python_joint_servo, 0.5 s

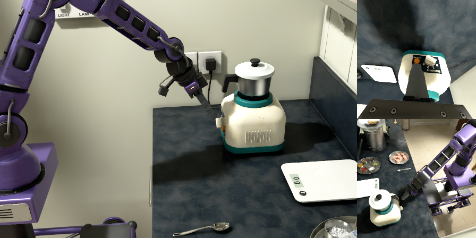R joints -32 25 -10 107 -19 22 39, 571 186 124, 50 0 -87, -1 100 0, 0. Torso joints 88. Camera 435 -931 727, 3 88 -48, 100 -5 -4
arm.servo_j([-0.551, 0.436, -0.176, 1.868, -0.337, 0.378, 0.683])
arm.gripper.move(0.000)
torso.move(0.088)

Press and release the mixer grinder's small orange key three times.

arm.servo_j([-0.546, 0.547, -0.190, 1.844, -0.346, 0.293, 0.705])
